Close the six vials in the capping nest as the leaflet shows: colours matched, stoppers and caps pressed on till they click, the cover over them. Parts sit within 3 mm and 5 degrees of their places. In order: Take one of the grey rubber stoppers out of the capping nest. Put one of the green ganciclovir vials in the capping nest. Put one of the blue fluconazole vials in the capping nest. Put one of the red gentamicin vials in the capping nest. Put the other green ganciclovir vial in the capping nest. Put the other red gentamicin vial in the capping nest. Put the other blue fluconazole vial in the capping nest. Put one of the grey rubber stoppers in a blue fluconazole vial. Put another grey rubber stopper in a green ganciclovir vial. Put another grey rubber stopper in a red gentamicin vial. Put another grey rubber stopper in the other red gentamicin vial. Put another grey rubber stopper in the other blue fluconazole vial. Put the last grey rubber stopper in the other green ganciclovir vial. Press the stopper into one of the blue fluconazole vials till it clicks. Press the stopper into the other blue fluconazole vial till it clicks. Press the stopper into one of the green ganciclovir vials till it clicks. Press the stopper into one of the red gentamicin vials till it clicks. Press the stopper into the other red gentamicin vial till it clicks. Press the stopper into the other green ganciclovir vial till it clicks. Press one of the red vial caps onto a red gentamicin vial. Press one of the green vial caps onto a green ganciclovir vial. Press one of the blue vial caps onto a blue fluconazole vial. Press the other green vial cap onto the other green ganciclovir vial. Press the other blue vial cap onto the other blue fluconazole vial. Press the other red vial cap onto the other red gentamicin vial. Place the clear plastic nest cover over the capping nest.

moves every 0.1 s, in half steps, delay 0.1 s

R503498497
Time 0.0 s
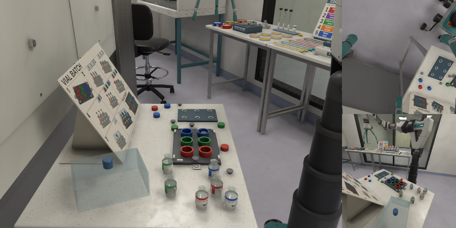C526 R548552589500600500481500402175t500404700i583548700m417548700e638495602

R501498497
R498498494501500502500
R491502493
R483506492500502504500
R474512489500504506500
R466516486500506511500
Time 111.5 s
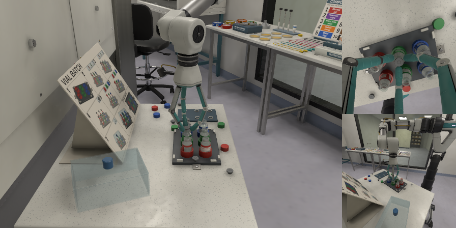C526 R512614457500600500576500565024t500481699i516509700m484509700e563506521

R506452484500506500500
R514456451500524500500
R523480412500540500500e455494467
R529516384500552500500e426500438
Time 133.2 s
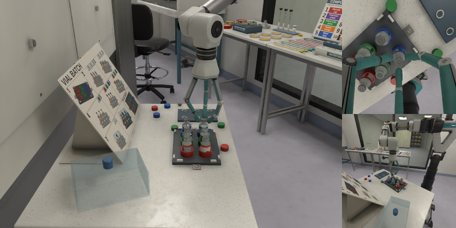C526 R527613471500600500595499533028t500480700i518510700m482510700e582507532

R478466596
R467496633
R462516651
R460528656501500502500
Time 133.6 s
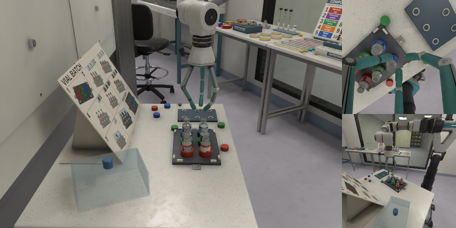C526 R523607485501600500595499532029t500480700i518510700m482510700e592506535

R462534655e526502504
R462536655e514506503
R462536655
R461538653
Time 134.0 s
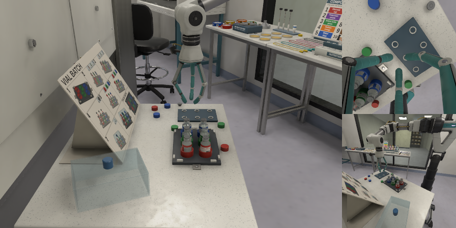C526 R516613510501600500595500532029t500480700i518510700m482510700e595506536

R462540646
R471540621
R479538589
R488526553
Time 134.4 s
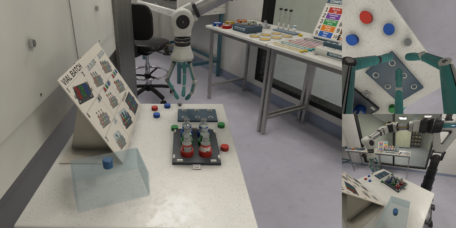C526 R511620532501600499595499532029t500480700i518510700m482510700e590507535

hold
hold
hold
hold
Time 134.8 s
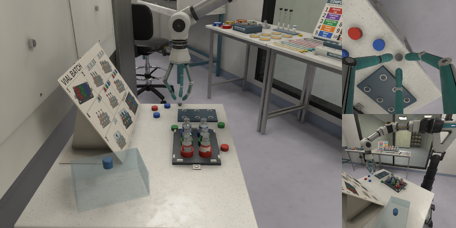C526 R509623537500600500595500532029t500480700i518510700m482510700e589507534

R505514496
R505530496
R505538496
R503534497
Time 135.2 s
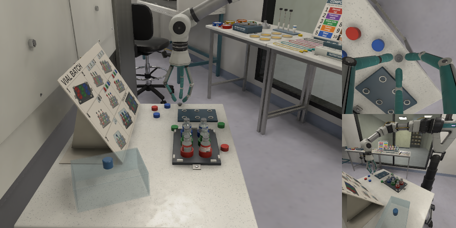C526 R509626536500600500595500533029t500480700i518510700m482510700e588508534

R504522498
hold
hold
hold
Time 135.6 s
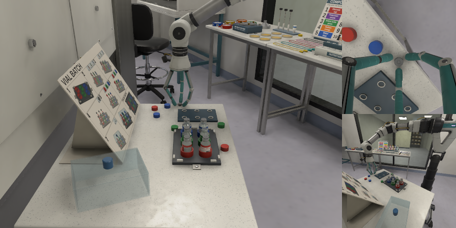C526 R509630536500600500595500532029t500480700i518510700m482510700e586508533

hold
Rt500503500i496498500m503498500
Rt500505500i494497500m505497500
Rt500505500m505497500
Rt500505500i494497500m505497500
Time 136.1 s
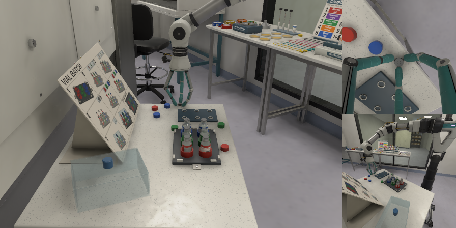C526 R509630536500600500595500532020t500483700i514508700m486508700e586508533

Rt500505500i494497500m505497500
Rt500501500i497498499m502499499
Rt500504498i494496497m507496497
hold
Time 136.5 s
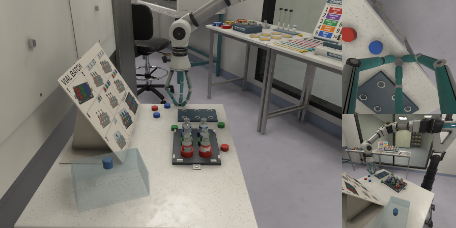C526 R509630536500600500595500532016t500485700i511507700m487507700e586508533

R503492497
R506460484m506497498
R509428466
R519410422
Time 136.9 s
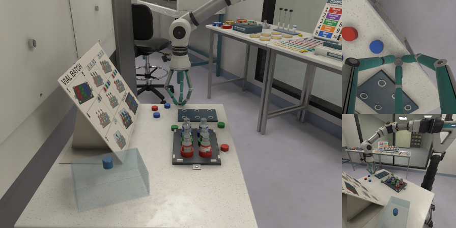C526 R509627536500600500595500532015t500486699i511507700m488506700e586508533

R530414381
R537434345e525498507
R540454327
R543466319
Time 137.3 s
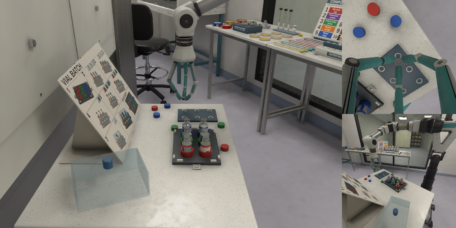C526 R514615515499600501595501532015t500486699i511507700m488506700e594506536

R542470317
R543472315
R543474315
R543476315e427502472
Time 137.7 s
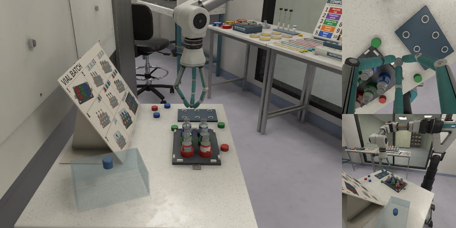C526 R520611486499600501595501532015t500486699i511507700m488506700e588507534

R544482321e417502468
R537492347e418500465
R530504381e428502468
R519506427
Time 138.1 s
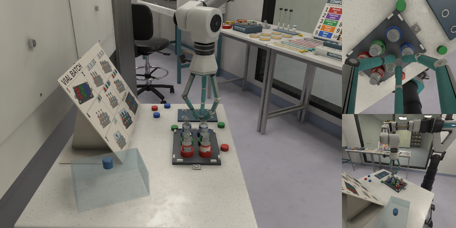C526 R525609461500600501595500533015t500486699i511507700m488506700e575507528

R512504462
hold
hold
hold
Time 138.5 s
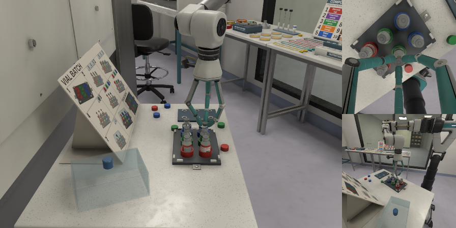C526 R527610457500600500595500532015t500486699i511507700m488506700e572507527

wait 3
R502498499
hold
R502498499
R502498499
hold
hold
R502504499
R503510501
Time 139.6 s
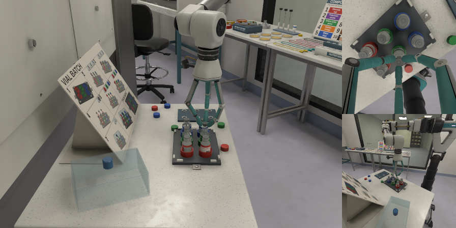C526 R526610457500600500595500532015t500486699i511507700m488506700e572507527

R503514501
R504514498
R503512497
R503510497
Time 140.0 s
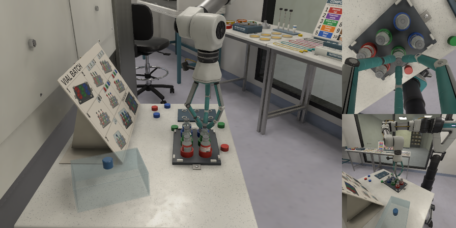C526 R526613457500600500595500533015t500486699i511507700m488506700e571508526

hold
hold
hold
hold
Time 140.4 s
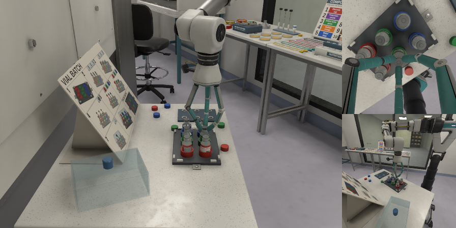C526 R526614457500600500595500532015t500486699i511507700m488506700e571508526

R502500499t500503499i496497498m505498498
R502502499t500501500i499499500m502499500
Rt500499500i501500500m499500500
Rt500499500i501501500m499501500
Rt500498500i501501500m498501500
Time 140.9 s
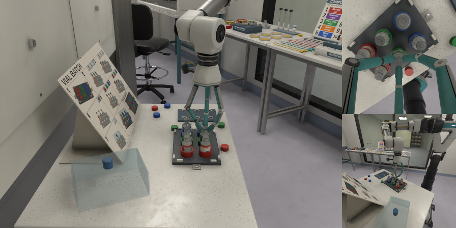C526 R526614457500600500595500532017t500485699i513507700m487507700e571508526

Rt500497500i502501500m498501500
R504498498i502501500m498501500
R504494498t500499500i503502500m498501500
R504478498
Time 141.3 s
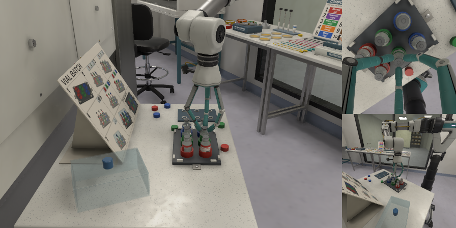C526 R526614457500600500595500532023t500482699i515509700m485508700e571508526

R504462498
R504462498i500500499
hold
hold
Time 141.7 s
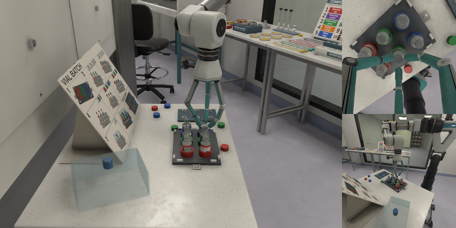C526 R527610457500600500595500532024t500482699i516509699m484509700e572507527

R501494497
hold
hold
hold
R503498516t500502500i498499500m504498499
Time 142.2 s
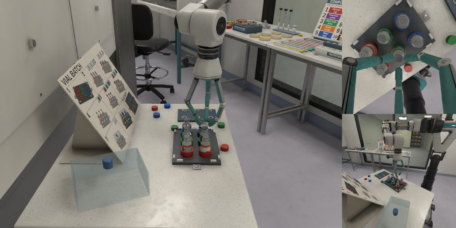C526 R526609457500600500595500532024t500482699i516509699m484509700e572507527

R504500535t500505500i496498500m506497499
R504502550
R506502556t500505500i496498500m504498500
R504502557t500505500i497498500m504498500
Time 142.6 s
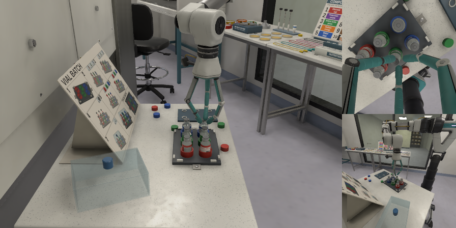C526 R527610462500600500595500532014t500487699i512508699m489506699e577507530

R506502554i497498500
R505500542500500500500t500499500i500499500m501500500
Rt500510496i487492495m513493495
Rt500501500i499499500m500500501
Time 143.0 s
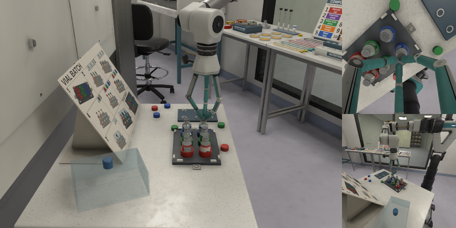C526 R527610470500600500595500533007t500490699i509505699m492504699e583507532

Rt500507498i492495497m508495497
Rt500510497i487493495m513492494
Rt500499501i501501501m498501501
R503500497
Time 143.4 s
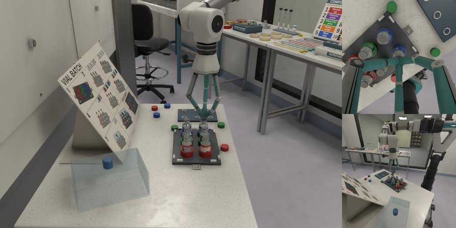C526 R527610471500600500595500532000t500494698i505503698m496503698e583507532

R503516497
R503532497t500499500
R502536499
R502526499
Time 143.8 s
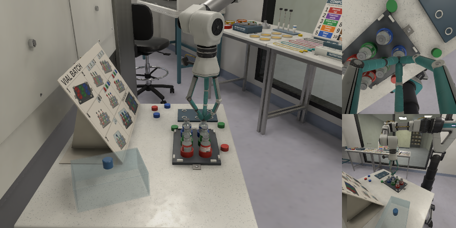C526 R527613470500600500595500533003t500493699i507504699m494504699e582507532

R503506503i500500501
R499482503t500503499i495497499m505497499
R475476502t500510496i486492494m514491494
R448474500t500518492i477487488m523486488
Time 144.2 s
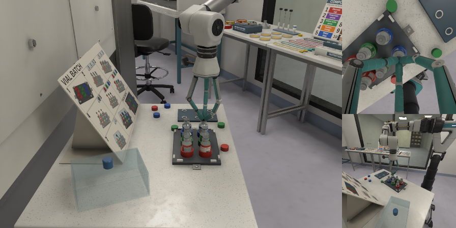C526 R527612471500600500595500533000t500493698i506503699m495503699e582507532

R426484501t500498501i502502501m497501501
R422498500t500497502
R441518499m497502501
R467532499
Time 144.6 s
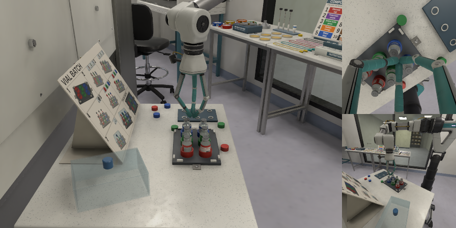C526 R515611471500600500595500533003t500492699i507504699m493504699e575507529

R489536500
R500526500
R503504501t500498501
R503482497t500503499i496496499m506495497
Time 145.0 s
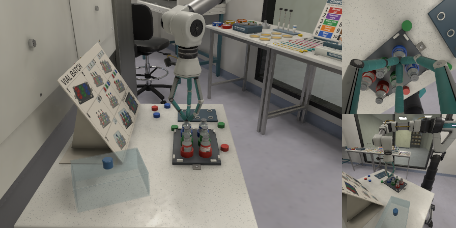C526 R513613471500600500595500532004t500494698i507506698m493505699e573508528

R502474473t500511496i486490494m516490493e493492499
R501474445t500519492i477485488m525485487e475492487
R501482421t500497501i502501501m498501501e454494474
R501498415i503501502
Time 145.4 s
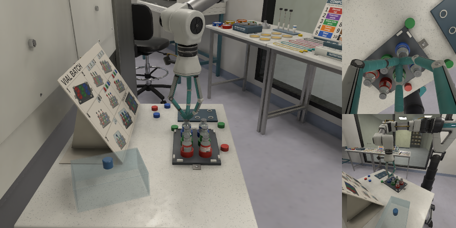C526 R513610467500600500595500532000t500496698i504503697m496503698e572507527

R501518435
R501534462m499501501
R503536486
R505524496
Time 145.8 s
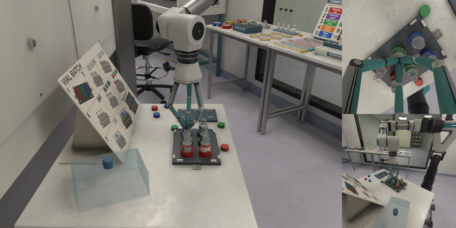C526 R512613457500600500595500532003t500493698i508505699m494505698e564508522

R504504500i497498499m500499500
R503480501t500506498i488493496m508494497
R503476501t500514494i478488490m518488491
Rt500520491i472484485m524485487
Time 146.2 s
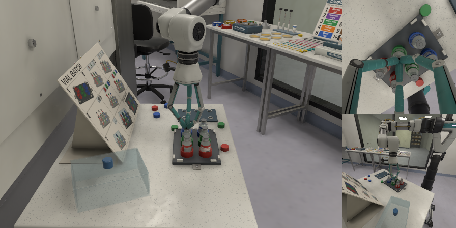C526 R512612457500600500595500532000t500494698i506503699m496503698e564508522

Rt500497502i502502501m497502502
R504490498
hold
hold
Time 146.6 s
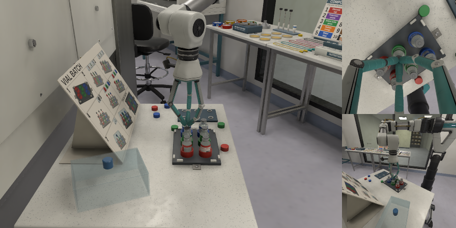C526 R512610457500600500595500533002t500492700i506503699m494504699e565507522

Rm499500500
hold
R502496484
R502494458
R499496431
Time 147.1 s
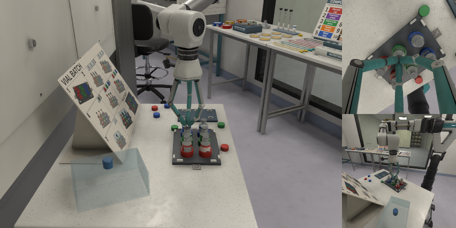C526 R512610456500600500595500532004t500492700i507504699m493504700e564507522

R498500414
R500514424e447502457
R502530449
R502538475
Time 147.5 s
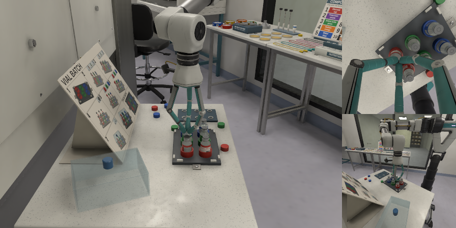C526 R512611445500600500595500533004t500492700i507504699m493504700e557508516

R503534492
R506516500
R504492500
R518478501t500498501
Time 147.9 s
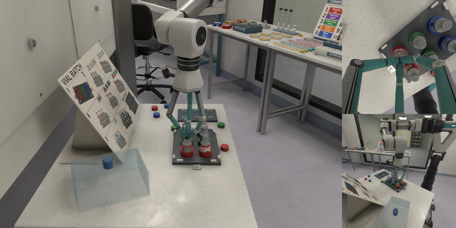C526 R512613443499600500595501532003t500493699i508505699m494505698e554508514

R545474498t500498501m498499501
R570478496
R587490496
R576508496
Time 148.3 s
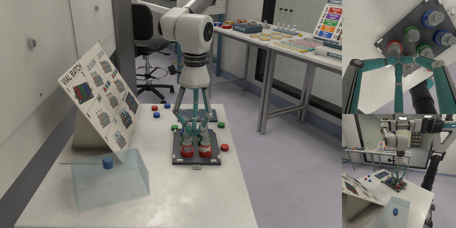C526 R520610443500600500595500533005t500491700i507504699m492504700e558508517

R550528496m500501500
R527536497
R512534497
R506516500t500501500m500501501
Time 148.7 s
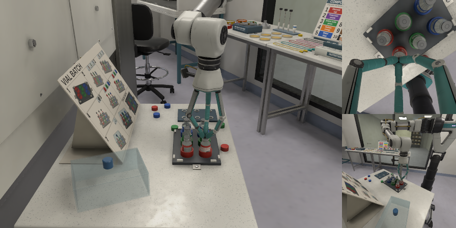C526 R526613443499600500595501533004t500491700i507503698m493503698e559509518

R504490500
R504476516t500503499m500501501
R504474540t500509496i491496497m509496497
R506478565t500499500i500501500m499501500
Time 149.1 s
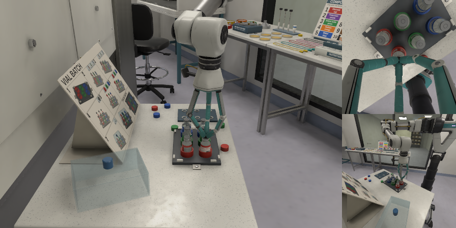C526 R526612444500600500595500532002t500493699i507504699m493504699e560509519

R508490581
R507508573i502501501m498501501
R503528549
R503536523
